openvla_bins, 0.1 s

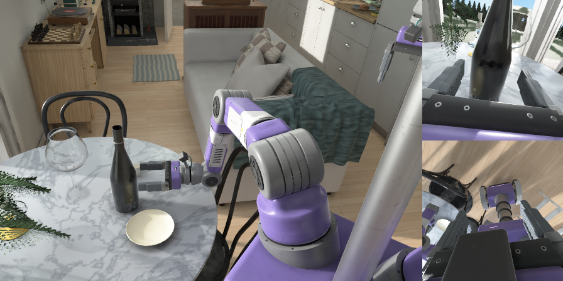R 468 -141 814, -4 83 55, 83 34 -45, 94. L -223 116 1101, -99 3 -12, -11 -55 83, 94. Camera 835, 4 -84 -55

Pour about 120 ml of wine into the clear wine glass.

128 128 128 128 128 128 255 118 130 127 128 128 128 255
